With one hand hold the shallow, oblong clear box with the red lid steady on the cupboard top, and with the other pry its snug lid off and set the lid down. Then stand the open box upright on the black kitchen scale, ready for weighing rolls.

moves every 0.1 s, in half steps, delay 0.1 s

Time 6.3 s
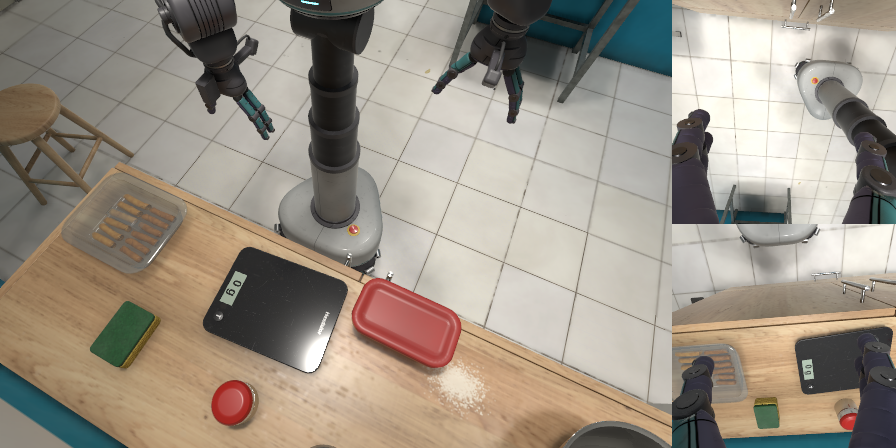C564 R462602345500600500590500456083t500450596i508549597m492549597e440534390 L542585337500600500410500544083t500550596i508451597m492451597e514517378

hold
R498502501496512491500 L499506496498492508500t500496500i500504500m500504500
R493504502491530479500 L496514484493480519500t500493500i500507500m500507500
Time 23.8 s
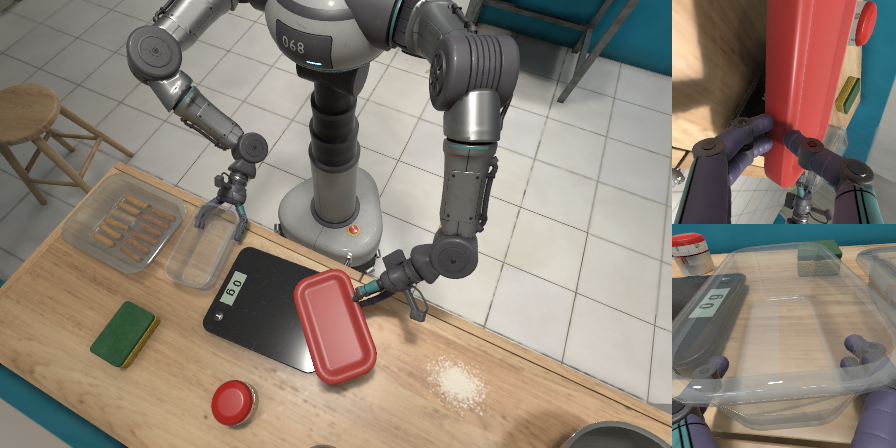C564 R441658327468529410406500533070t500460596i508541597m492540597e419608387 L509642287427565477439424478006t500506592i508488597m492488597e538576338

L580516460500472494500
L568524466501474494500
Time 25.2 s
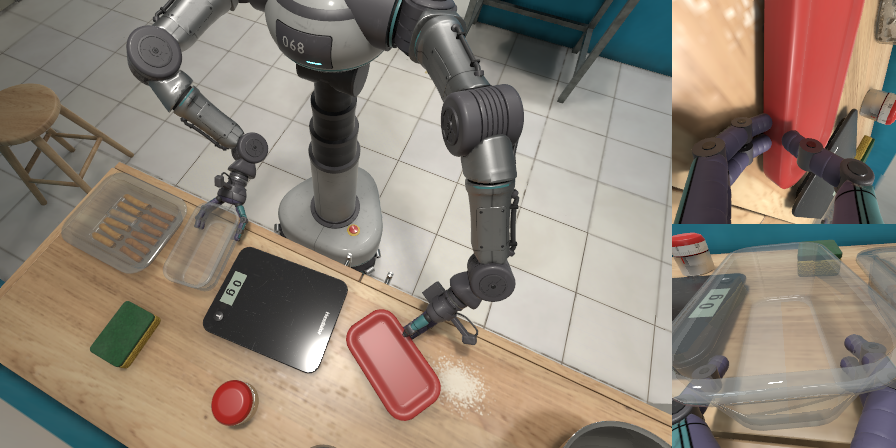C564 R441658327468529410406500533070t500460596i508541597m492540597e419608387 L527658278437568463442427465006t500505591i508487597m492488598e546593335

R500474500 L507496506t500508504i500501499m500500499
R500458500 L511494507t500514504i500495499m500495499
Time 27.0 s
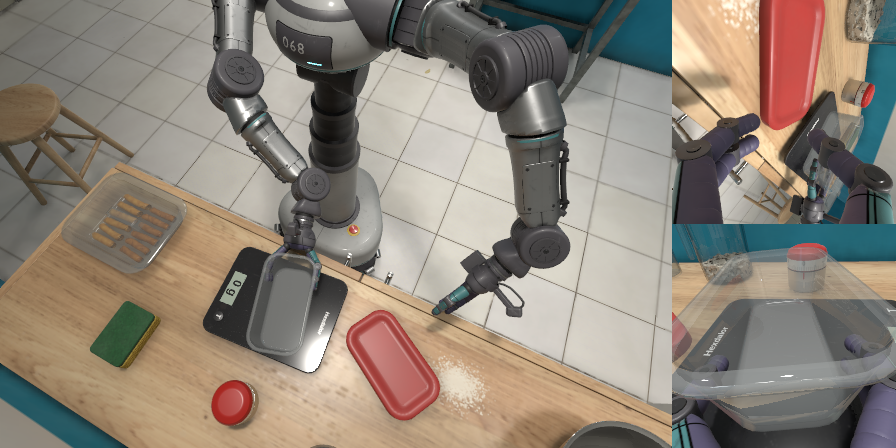C564 R478653299481530406402500520070t500460596i508541597m492540597e454613377 L539642285437568463441427465029t500520596i508480596m492480597e552577341

R498504501
R498500500
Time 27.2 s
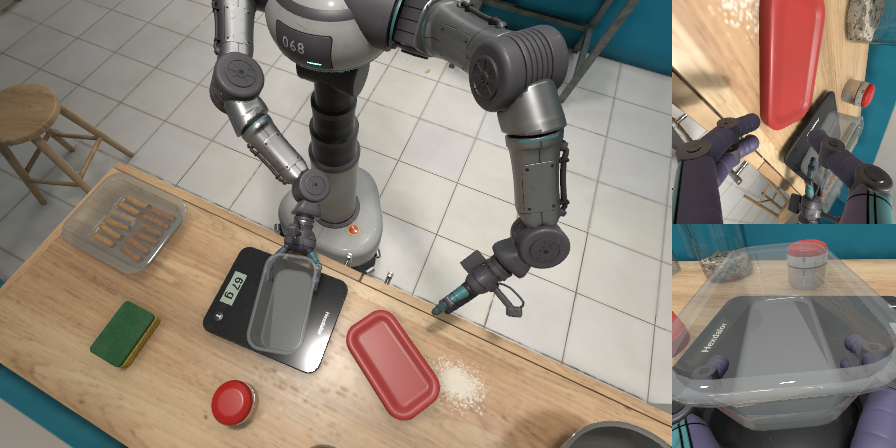C564 R478654300481530406402500520070t500460596i508541597m492540597e454615377 L539642285437568463441427465029t500520596i508480596m492480597e552577341

hold
Rt500535496i500466498m500467497
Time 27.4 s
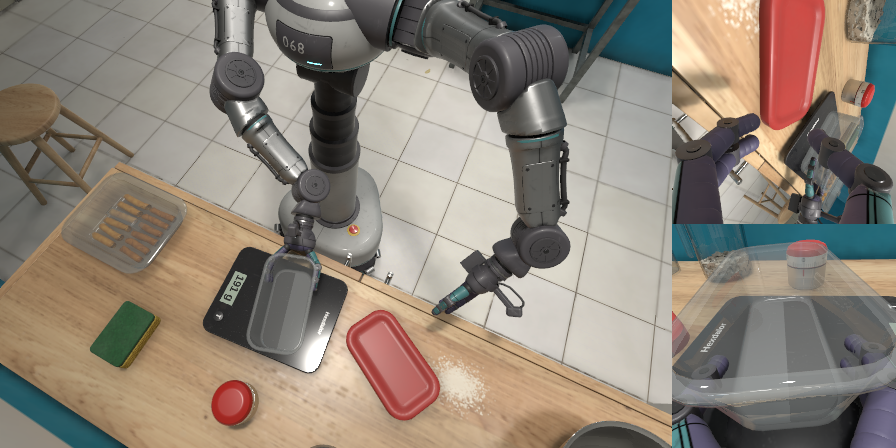C564 R478654299481530406402500520070t500460596i508541597m492540597e454615377 L539642285437568463441427465029t500520596i508480596m492480597e552577341

Rt500512501i500488501m500488501
Rt500499500i500500501m500501500
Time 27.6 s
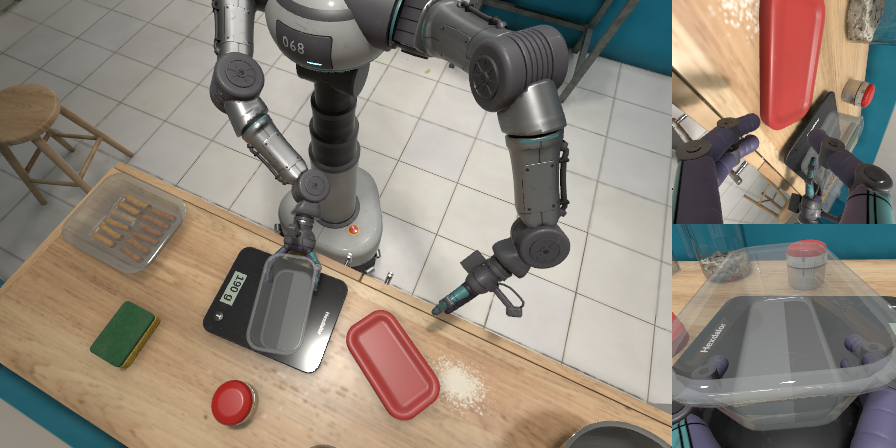C564 R478654299481529406402500520070t500459596i508541597m492540597e454615377 L539642285437568463441427465029t500520596i508480596m492480597e552577341

Ri500501500
Rm500501500
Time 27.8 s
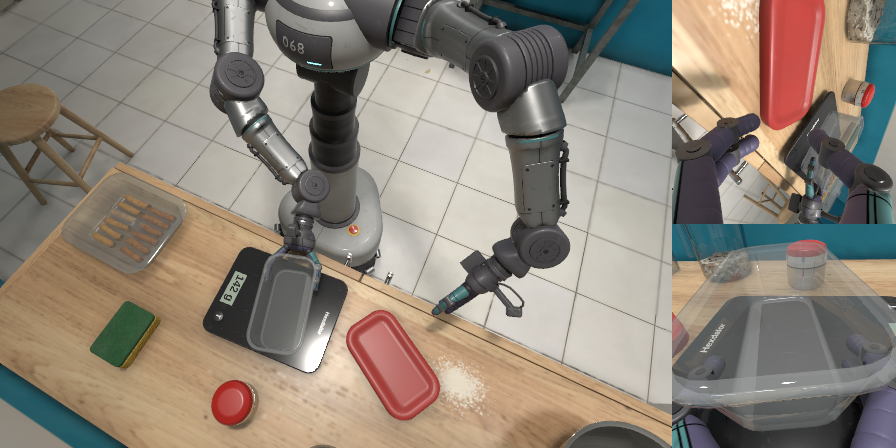C564 R478654299481530406402500520074t500457595i508543597m492542597e454615377 L539642285437568463441427465029t500520596i508480596m492480597e552577341

Rt500500501i500501500
Rt500498500i500502500m500503500
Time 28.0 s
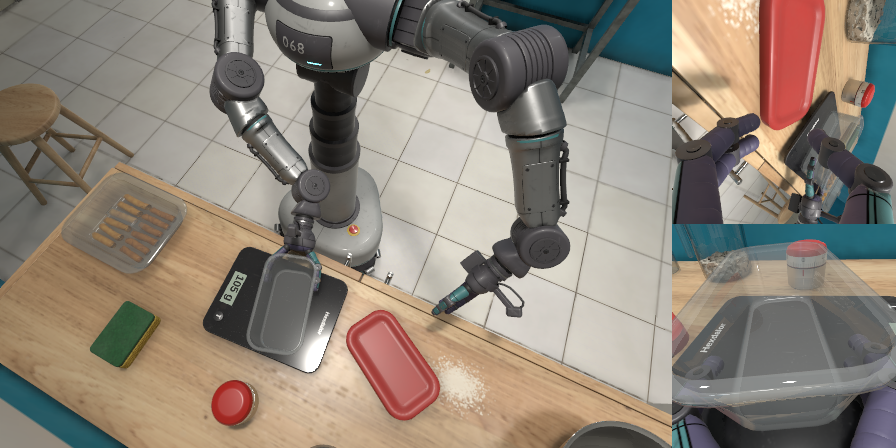C564 R478654299481530406402500520075t500457595i508544596m492542597e454615377 L539642285437568463441427465029t500520596i508480596m492480597e552577341

Rt500493500i500506500m500506500
Rt500492500m500506500
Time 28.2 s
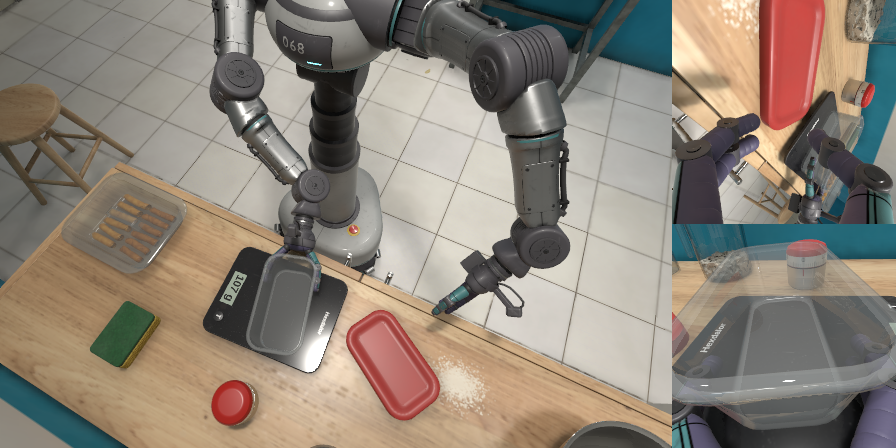C564 R478654299481530406402500520078t500455596i508545596m492544597e454615377 L539642285437568463441427465029t500520596i508480596m492480597e552577341

Rt500495500i500503500
Rt500499500
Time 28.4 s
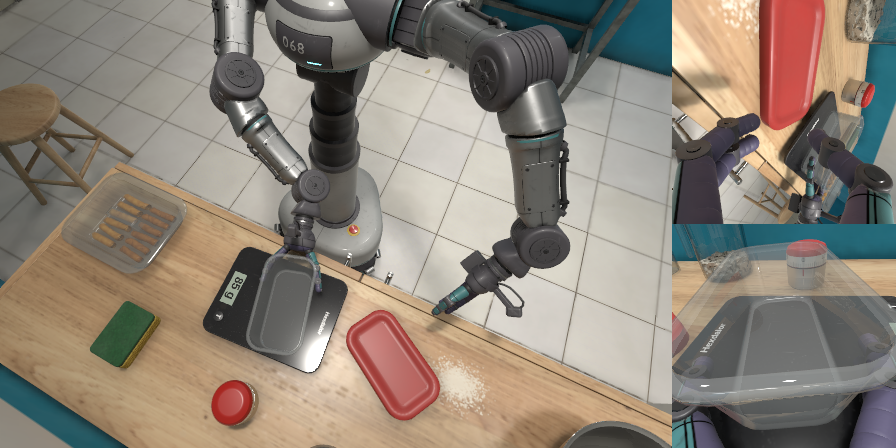C564 R478654299481530406402500520083t500450596i508549596m492548596e454615377 L539642285437568463441427465029t500520596i508480596m492480597e552577341

Rt500501500
R501500502
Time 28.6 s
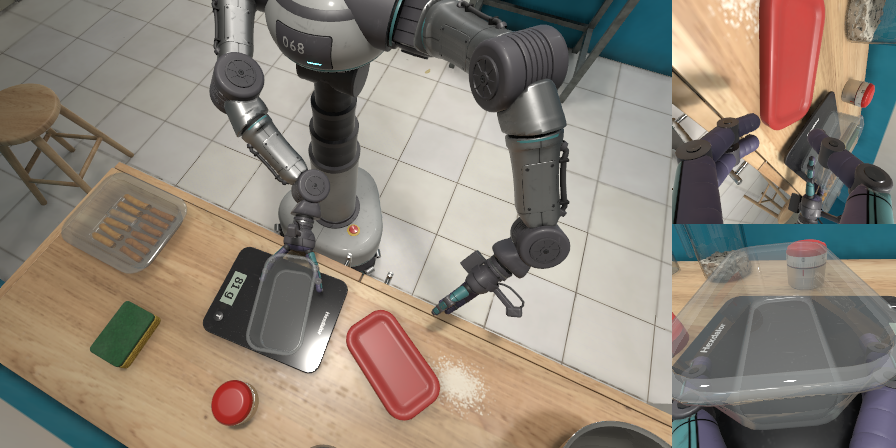C564 R478654299481530406402500520083t500449596i508550596m492549596e454615377 L539642285437568463441427465029t500520596i508480596m492480597e552577341

R503498513
R504494526
